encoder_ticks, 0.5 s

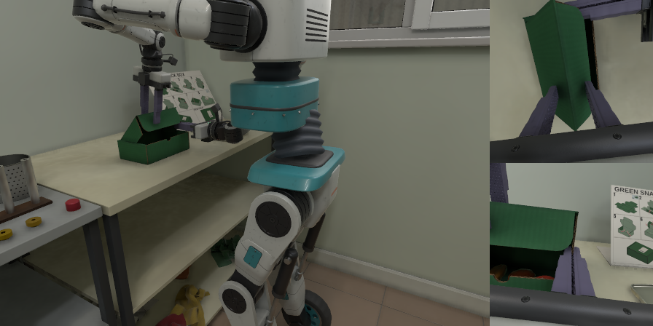R joints 33 28 -93 104 -58 -88 105, 494 -91 874, 100 -4 0, -4 -100 -3, 2. L joints 100 17 -105 92 88 -74 -16, 504 36 926, 19 -1 -98, -98 2 -19, 48. Torso joints 374. Base. Camera -336 837 1143, 47 -82 -33, -87 -50 -1
2422,2362,986,3237,1389,1046,3239,2,3181,2240,848,3092,3051,1211,1866,48,374,0,0,2048

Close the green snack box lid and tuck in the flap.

2423,2366,988,3245,1399,1050,3238,0,3192,2252,816,3181,2922,1247,1986,33,373,0,0,2048
